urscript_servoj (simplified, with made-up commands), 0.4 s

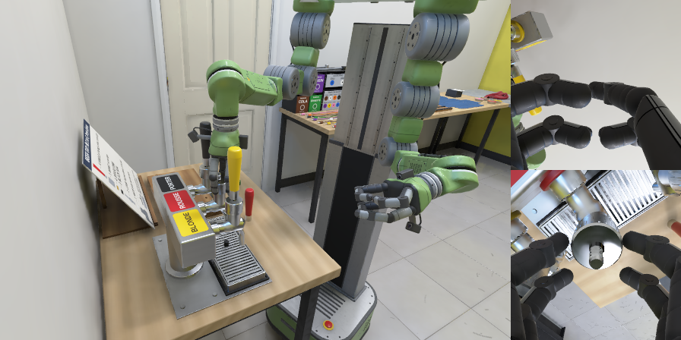R joints -17 18 65 21 133 131 -69, 588 -43 240, 0 0 -100, -78 -62 0, 45, tips 19 -30 146, 18 31 146, -18 30 147, -18 -30 147. L joints 40 -6 -8 126 93 -80 -151, 520 282 293, 92 -36 -16, 40 85 35, 0, tips 0 0 146, 18 -11 108, -18 -11 108, -18 11 108. Torso joints 834. Base. Camera 998 455 605, -64 -62 -45, -71 70 4
right: servoj([-0.2951, 0.3145, 1.1316, 0.3678, 2.3129, 2.2783, -1.2057])
right: rq_move(164)
right: set_thumb([0.019, -0.030, 0.146])
right: set_index([0.018, 0.031, 0.146])
right: set_middle([-0.018, 0.030, 0.147])
right: set_ring([-0.018, -0.030, 0.147])
left: servoj([0.7007, -0.1126, -0.1475, 2.1904, 1.6195, -1.3935, -2.6346])
left: rq_move(255)
left: set_thumb([0.000, 0.000, 0.146])
left: set_index([0.018, -0.011, 0.108])
left: set_middle([-0.018, -0.011, 0.108])
left: set_ring([-0.018, 0.011, 0.108])
set_torso([0.834])
set_base([0.000, 0.000, 0.0000])

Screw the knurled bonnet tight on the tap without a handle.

right: servoj([-0.2717, 0.2619, 1.2562, 0.2721, 2.3360, 2.2441, -2.1201])
right: rq_move(165)
right: set_thumb([0.019, -0.031, 0.146])
right: set_middle([-0.018, 0.030, 0.146])
right: set_ring([-0.018, -0.030, 0.146])
left: servoj([0.6999, -0.1117, -0.1446, 2.1948, 1.6162, -1.3961, -2.6247])
left: set_thumb([0.000, -0.001, 0.146])
left: set_index([0.018, -0.012, 0.109])
left: set_middle([-0.018, -0.012, 0.108])
left: set_ring([-0.018, 0.011, 0.109])
set_torso([0.831])
set_base([0.000, 0.000, 0.0001])
